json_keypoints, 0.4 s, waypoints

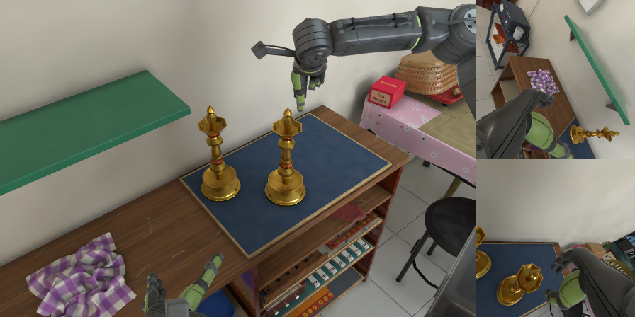R 536 -186 350, 0 -1 -100, 57 -82 1, 38, tips 14 21 124, 23 73 125, 7 73 125, -10 39 64, -22 39 59. L 407 303 332, 61 -76 -24, -64 -65 41, 96, tips 15 12 123, 21 -106 124, 4 -106 125, -13 -107 122, -28 -104 102. Base. Camera 110 454 841, 54 -52 -66, -73 -68 -6
{"right": {"points": [535.3, -184.7, 469.8, 519.3, -161.8, 349.5, 551.9, -209.3, 350.0], "thumb": [13.9, 20.6, 124.4], "index": [23.5, 73.2, 125.0], "middle": [6.6, 73.2, 124.8], "ring": [-9.8, 39.2, 64.0], "little": [-21.5, 38.7, 58.6]}, "left": {"points": [334.3, 393.7, 360.2, 370.0, 265.4, 355.7, 444.7, 340.3, 308.0], "thumb": [15.0, 12.0, 123.1], "index": [21.1, -105.6, 124.2], "middle": [4.0, -106.2, 125.3], "ring": [-12.6, -106.9, 121.5], "little": [-28.2, -104.4, 102.2]}, "base": [0.0, 0.0, 0.000]}

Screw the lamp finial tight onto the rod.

{"right": {"points": [451.6, -211.0, 474.2, 435.3, -188.0, 354.1, 467.8, -235.6, 354.4], "thumb": [14.4, 21.0, 124.0], "index": [23.4, 73.1, 125.0], "middle": [6.6, 73.7, 124.7], "ring": [-9.8, 40.1, 65.7], "little": [-20.6, 38.7, 59.5]}, "left": {"points": [334.0, 393.4, 360.3, 369.7, 265.0, 355.6, 444.4, 340.0, 308.1]}}
